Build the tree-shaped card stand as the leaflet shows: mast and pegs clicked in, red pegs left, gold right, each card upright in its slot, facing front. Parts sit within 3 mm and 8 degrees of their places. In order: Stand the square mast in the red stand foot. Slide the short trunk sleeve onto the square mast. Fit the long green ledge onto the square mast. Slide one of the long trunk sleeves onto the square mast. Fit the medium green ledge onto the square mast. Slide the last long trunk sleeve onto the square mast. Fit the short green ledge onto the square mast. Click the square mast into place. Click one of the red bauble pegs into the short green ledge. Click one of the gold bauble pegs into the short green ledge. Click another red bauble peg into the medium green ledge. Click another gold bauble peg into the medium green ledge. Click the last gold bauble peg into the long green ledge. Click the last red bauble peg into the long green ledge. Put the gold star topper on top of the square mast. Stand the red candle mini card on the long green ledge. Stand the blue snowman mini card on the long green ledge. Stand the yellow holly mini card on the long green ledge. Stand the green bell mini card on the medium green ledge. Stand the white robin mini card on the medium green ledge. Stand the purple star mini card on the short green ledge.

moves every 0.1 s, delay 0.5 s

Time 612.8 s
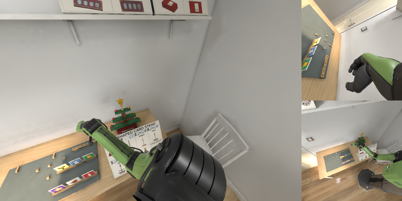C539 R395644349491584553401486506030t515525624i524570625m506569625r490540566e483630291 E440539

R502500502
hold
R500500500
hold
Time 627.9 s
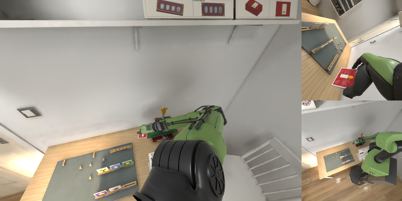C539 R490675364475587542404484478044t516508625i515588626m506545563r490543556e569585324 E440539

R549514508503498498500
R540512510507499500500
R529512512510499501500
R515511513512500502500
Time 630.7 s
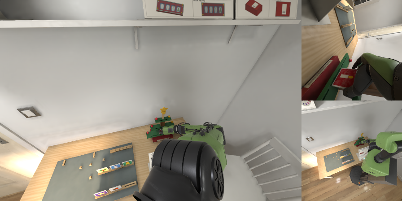C539 R528693381478571567403495474044t516508625i515588626m506545563r490543556e569603312 E440539

R500499497498500500500
hold
hold
hold
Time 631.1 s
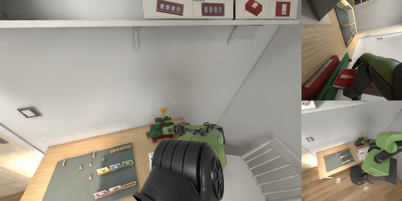C539 R528693381479571567403495475044t516508625i515588626m506545563r490543556e569603312 E440539

R500500501500501500500t501512500
R500501502501501501500
hold
hold
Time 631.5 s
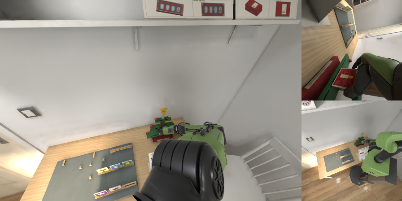C539 R528693380479572566403494475043t514509624i515589626m506545563r490543556e569602312 E440539

hold
R500500499499501500500
R500501498
R500501498t502512500
R500501498
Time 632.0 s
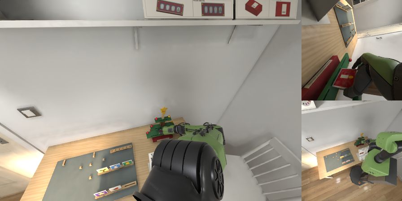C539 R528693381479572566403494475043t515509625i515589626m506545563r490543556e569603312 E440539

R500501499
R500502499
R499503499501500497500
R498505499502500495500
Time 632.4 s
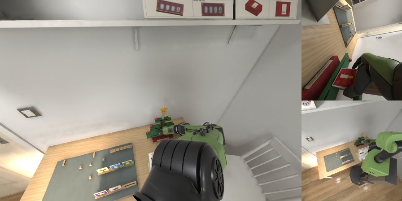C539 R528693381479572566403493476043t515509625i515589626m506545563r490543556e569603311 E440539

R499504499502500496500t505512499i500488500
hold
R500500500
hold
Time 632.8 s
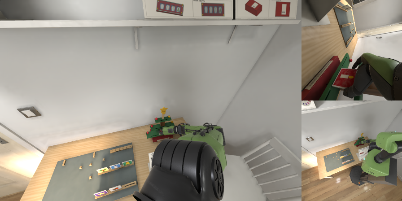C539 R528694380480572566403494476043t514509625i515589625m506545563r490543556e569603311 E440539

Rt502512500
hold
hold
hold
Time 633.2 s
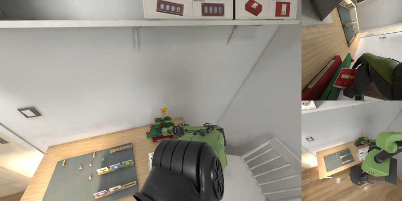C539 R528695380483571568403499476043t515509624i514589625m506545563r490543556e569603311 E440539

R501497502498500503500
R502494503497500505500
R502496503499500504500
hold
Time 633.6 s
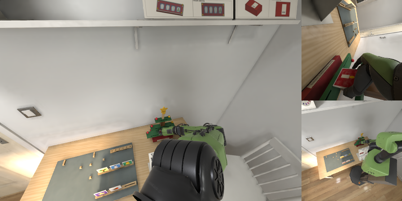C539 R528695380483572568403499476043t515509625i514589625m506545563r490543556e569603311 E440539

R500501499
R499502499t499512499
R498503499502500497500
R497504499502500495500
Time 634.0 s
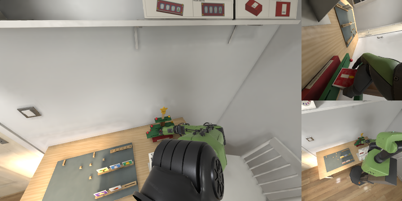C539 R528693381479572566403494476043t517509625i515589625m506545563r490543556e569603311 E440539

R498503499501500496500
hold
hold
R502497502498500503500
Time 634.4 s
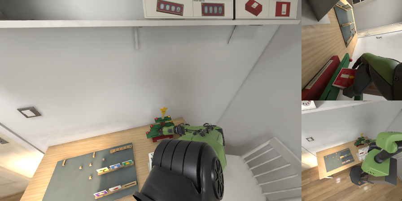C539 R528694381480571567403496476043t516509625i515589625m506545563r490543556e569604311 E440539

R504494503497500505500
R503496502499500504500
hold
R499501499
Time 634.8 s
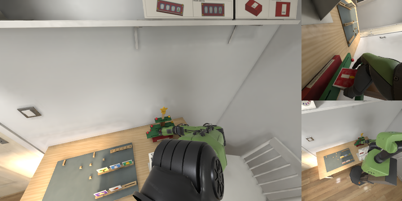C539 R528695381483571568403499477043t514509624i514589625m506545563r490543556e569603311 E440539

R499501499
R499503499502500497500
R498504499502500495500
R498503498501500496500
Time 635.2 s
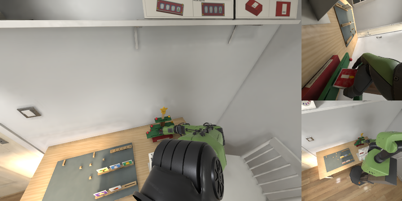C539 R529693381479572566403494477043t515509625i515589625m506545563r490543556e568603311 E440539

hold
hold
hold
R501495501497500503500
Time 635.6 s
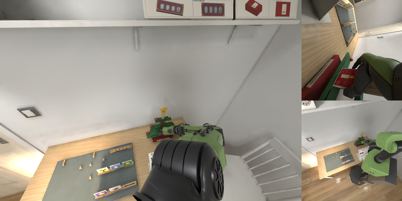C539 R528695381482571568403498477043t515509625i515589625m506545563r490543556e569604311 E440539

R502491501495499505500
R501493501
R500497500499500501500
hold
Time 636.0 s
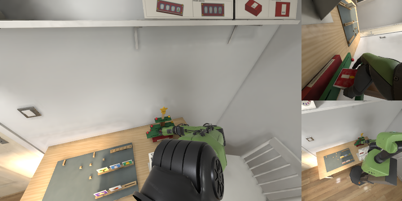C539 R528695381483571568403499477043t515509624i514589625m506545563r490543556e569603311 E440539

hold
R500500500
hold
hold
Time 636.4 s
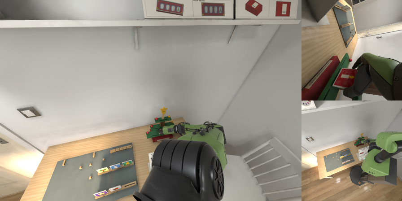C539 R528692381479573565403494476043t515509624i515589625m506545563r490543556e569602312 E440539

R500502499502499501500
R500503499503499502500
hold
R500501500501500500500
hold
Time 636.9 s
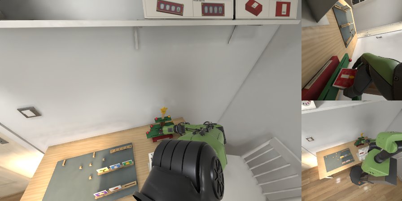C539 R528692381479573565403494476043t515509624i515589625m506545563r490543556e569602312 E440539

hold
hold
R500501499501500500500
R500502499
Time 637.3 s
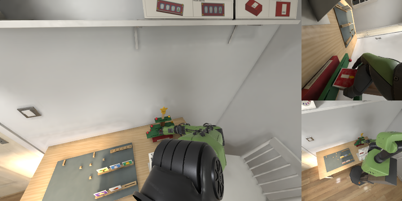C539 R528693381477571567403493475043t515509624i515589625m506545563r490543556e568604311 E440539

R499502499501500500500
R499501499501500500500
R500501499
R500502499501500500500
R498503499502500497500
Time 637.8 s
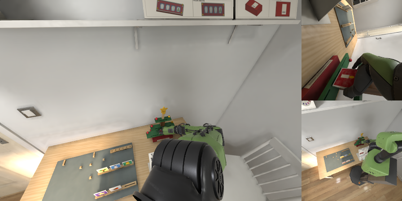C539 R529694381478570567403493475043t515509624i515589625m506545563r490543556e568605311 E440539

R497504499502500495500
R498502499501500496500
hold
hold
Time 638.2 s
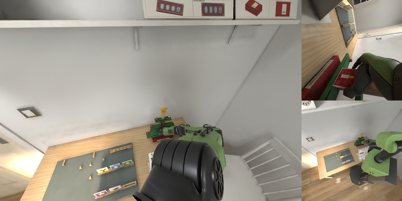C539 R528694380478570568403493475043t515509624i515589625m506545563r490543556e568605310 E440539

hold
R501502500501500500500
R501503499
R500503499501501500500
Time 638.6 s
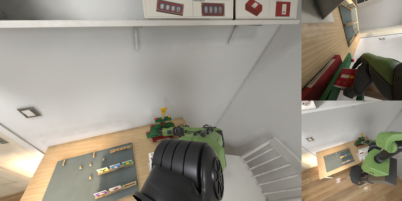C539 R528696380481569570403499475043t515509624i515589625m506545563r490543556e568605310 E440539

R499503500501500500500
R500502500501500500500
hold
R500500500
hold
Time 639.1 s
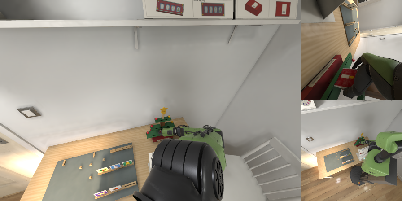C539 R528696380482569570403499475043t515509624i515589625m506545563r490543556e568606309 E440539

hold
hold
R500499501
hold
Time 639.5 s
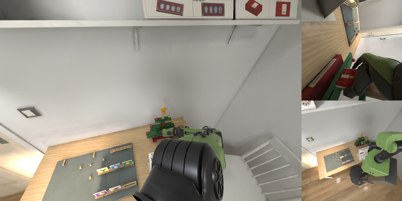C539 R528697380482568571403499476043t515509624i515589625m506545563r490543556e567607309 E440539

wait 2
Rt500506500i500494500
Rt500501500i500500501
Rt500498500i500502500
Rt500497500i500502500
Rt500496500i500503500
Rt500493500i500504500m500499503r500499502
Ri500502500m500499507r500498506
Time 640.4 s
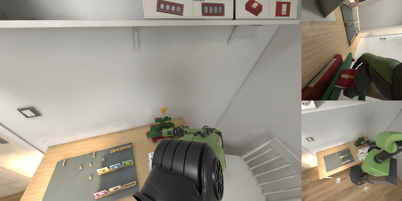C539 R528697380482568571403499476044t515508625i514589625m506545563r490543556e567606309 E440539

Rm500498507r500497507
Ri501500500m500499507r500498506
Rm500500505r500500505
Rr500500503
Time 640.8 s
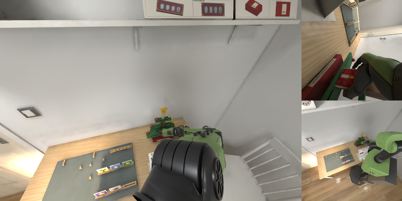C539 R528697380482568571403499476049t515505625i514593626m506545563r490543556e567606309 E440539

hold
Rm500500501r500500501
R501494498499498500500
R502485495496494501500
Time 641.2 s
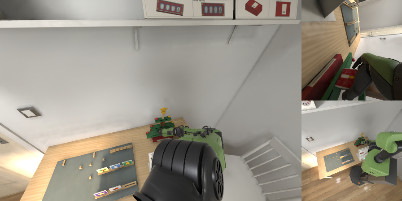C539 R528697380482568571403499476054t515500625i515594626m506543571r490540563e567606309 E440539

R503480493495491501500
R503480493495491502500
R502482494494492502500
R502483493494492502500
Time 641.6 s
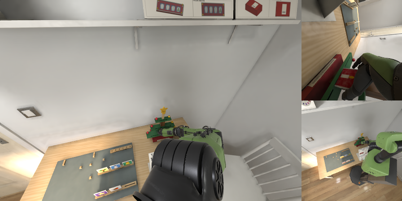C539 R528696380481568571403499475054t515500625i515594626m506543574r490540566e568606310 E440539

R496482491492493503500
R487481488487495503500
R477486487484500501500
R470495488485507498500
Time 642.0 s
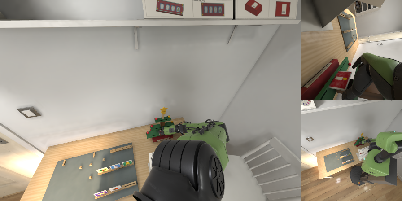C539 R529688377471573562407495463054t515500625i515594626m506543574r490540566e572597314 E440539

R467502489487512496500
R468504490489514496500
R471503491490516496500
R474502493492517496500
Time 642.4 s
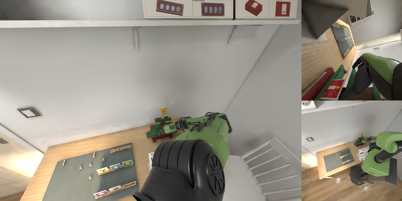C539 R524682372465582546410485459054t515500625i515594626m506543574r490540566e572589319 E440539

R478501495494518497500
R481501496495518498500
R484500498496519498500
R487499500497519498500
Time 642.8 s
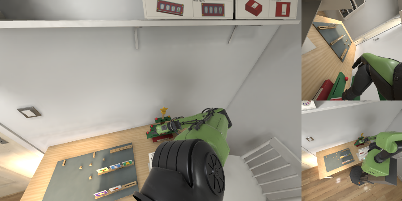C539 R511683367479591537403485481054t515500625i515594626m506543574r490540566e572586321 E440539

R490498502498519498500
R492498503499519498500
R493498503500519499500
R494497504500519499500
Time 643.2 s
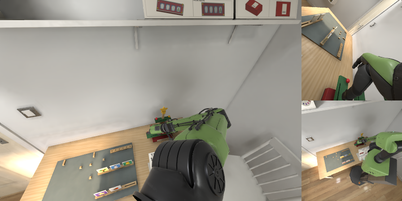C539 R503684366493594533401489510054t515500625i515594626m506543574r490540566e571587321 E440539

R496497504500519499500
R496496504500519499500
R495496503501519499500
R494496503501519499500
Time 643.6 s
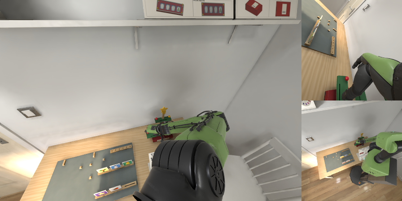C539 R500683367504595531408492538054t515500625i515594626m506543574r490540566e571591319 E440539

R494496501500518499500
R495495500500514499500
R495495499500510500500
R495495498500509500500
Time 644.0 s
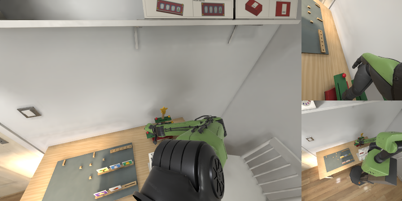C539 R498681368514595528422493563054t515500625i515594626m506543574r490540566e569598316 E440539

R496495496499510500500
R496493495499510500500
R496492495499510501500
R496492494499509501500
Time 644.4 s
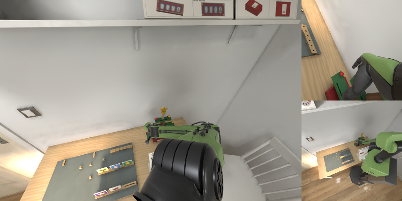C539 R496679368521595524438494578054t515500625i515594626m506543574r490540566e566605314 E440539

R498493495499507500500
hold
R500499499500501500500
R500500500
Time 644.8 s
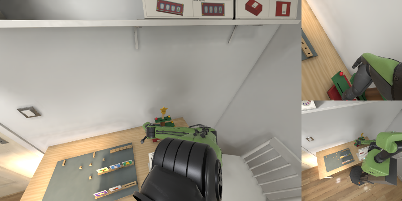C539 R495677366524595520450494587054t515500625i515594626m506543574r490540566e563608312 E440539

hold
hold
hold
R500501500
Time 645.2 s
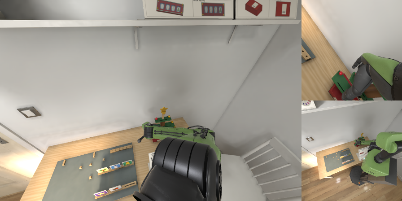C539 R494675365525595518456495590054t515500625i515594626m506543574r490540566e562610312 E440539

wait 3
B499500504
B495500513
B490500526
R499499499 B485499539
B481499551
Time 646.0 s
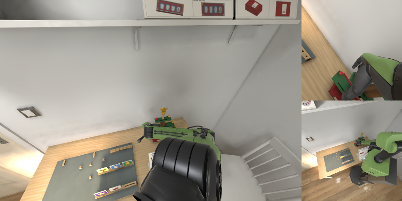C539 R494675365525595518456495590054t515500625i515594626m506543574r490540566e562610312 E440539

B477499560
B474498568
R500500500 B473498574
R499500500 B472498575
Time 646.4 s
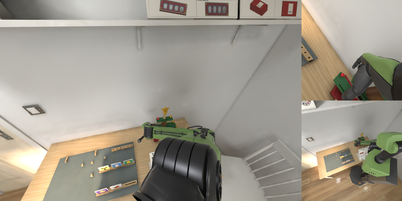C539 R494675365525595518456495590054t515500625i515594626m506543574r490540566e561610312 E440539

B471498574
B472498573
B475498567
B478498559
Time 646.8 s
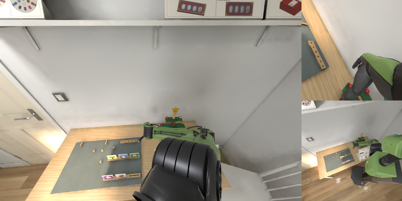C539 R494675365525595518456495590054t515500625i515594626m506543574r490540566e560610312 E440539

B481499548
R500500500 B485499537
R501500500 B491499524
R501500500 B496499512
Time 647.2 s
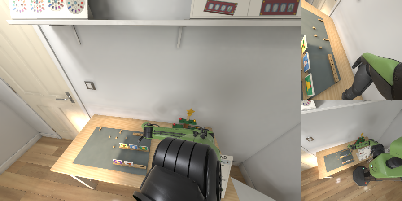C539 R493675365525595518456495590054t515500625i515594626m506543574r490540566e560611312 E440539

R501501500 B505500508
B517500516
R497501501 B531500530
B543501543
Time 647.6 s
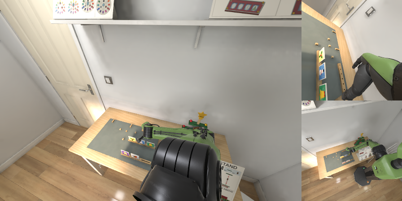C539 R494675365525595518456495590054t515500625i515594626m506543574r490540566e561610312 E440539

B552502553
R495501501 B558503558
R498500499 B562503560
B561503559
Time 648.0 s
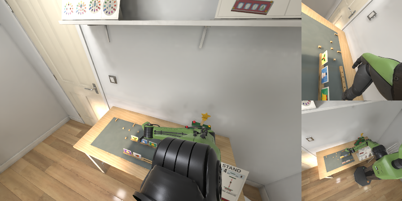C539 R493675365524595518456494590054t515500625i515594626m506543574r490540566e557610314 E440539

B558503556
B550503550
B540502539
B528501526
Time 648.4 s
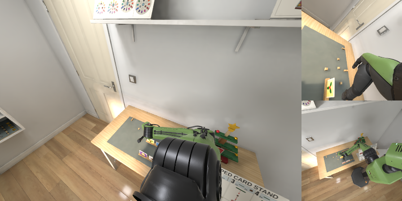C539 R494675365524595518456495590054t515500625i515594626m506543574r490540566e556610314 E440539

R505498497 B514501512
hold
hold
hold
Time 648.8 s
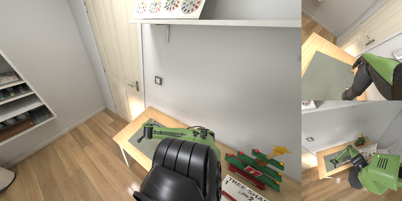C539 R494675364525595517456495590054t515500625i515594626m506543574r490540566e560610312 E440539

hold
hold
hold
hold
